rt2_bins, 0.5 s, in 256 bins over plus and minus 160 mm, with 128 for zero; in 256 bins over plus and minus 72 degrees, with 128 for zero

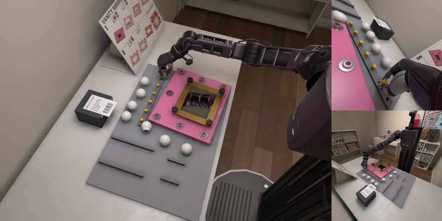R 608 -275 57, 0 0 -100, 90 43 0, 1, tips 13 29 104, 15 49 105, 6 37 54, -8 33 49, -18 34 44. Base. Camera 374 517 943, 15 -55 -82, -95 -32 4

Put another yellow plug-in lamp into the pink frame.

0 48 106 144 128 128 128 253 130 128 127 128 128 128 128 129 126 127 129 127 128 129 128 128 128 128
